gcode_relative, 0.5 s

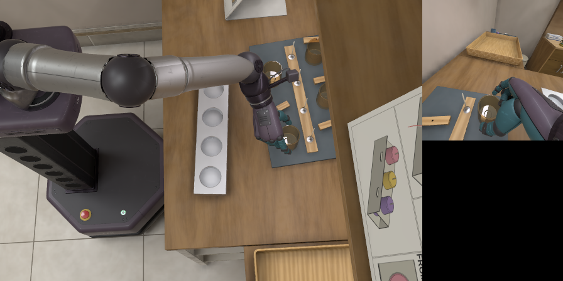R 690 -122 865, 47 -5 -88, -10 -100 0, 45, tips 15 5 124, 15 88 126, 6 44 75, -10 41 66, -22 39 60. Base. Camera 557 -516 2010, -6 33 -94, 100 -5 -8

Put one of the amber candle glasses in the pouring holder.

G91 G1 X0.0 Y0.0 Z0.0 A0.0 B0.0 C0.0 S32.9
M100 (thumb) 0.1 3.2 0.0
M100 (index) 0.0 -6.5 0.0
